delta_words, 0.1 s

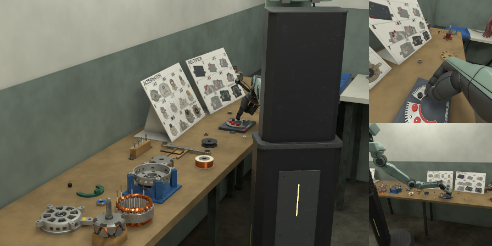R 271 839 2624, -47 87 14, 41 7 91, 0, tips 21 46 149, 23 62 150, 8 52 81, -13 49 72. Base. Camera 884, 0 32 95, 100 0 0

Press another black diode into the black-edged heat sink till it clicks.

R left 2 down 13 near 2 tipnear 1t500511496i501492497m500500497r500501498 B500500500
